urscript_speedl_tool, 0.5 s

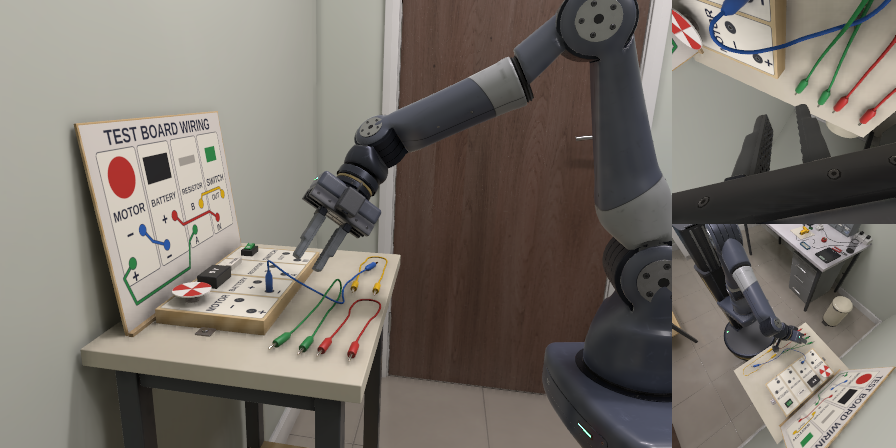R -37 243 713, -50 72 -48, 80 60 8, 25. Base. Camera 349, 0 26 97, 100 -1 0

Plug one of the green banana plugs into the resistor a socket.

speedl(in_tool([-0.009, 0.013, 0.051, -0.17, -0.22, 1.06]), a=5)
rq_move(196)
set_base([0.000, 0.000, 0.000])
